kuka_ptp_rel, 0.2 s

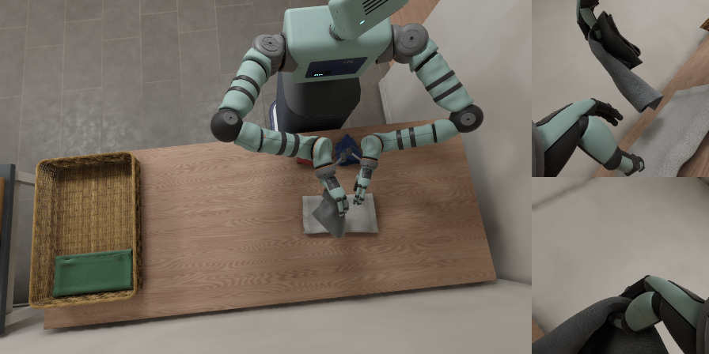R joints 109 55 -97 119 31 -83 134, 596 -51 287, 73 15 -67, 66 13 74, 5, tips 13 32 103, 17 49 105, 4 50 104. L joints 84 51 -104 120 5 -82 140, 533 66 88, 60 -21 -77, -73 25 -64, 63, tips 12 -2 104, 18 -77 105, 3 -77 105. Torso joints 216. Base. Camera 648 -275 1186, -20 1 -98, 9 100 -1

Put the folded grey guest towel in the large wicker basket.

R: PTP_REL {A1 0.01, A2 -0.91, A3 0.32, A4 -0.72, A5 1.30, A6 -1.42, A7 0.24}
R: GRIP(0.0)
L: PTP_REL {A1 -1.12, A2 0.22, A3 1.25, A4 0.50, A5 0.03, A6 -1.79, A7 1.23}
L: GRIP(62.1)
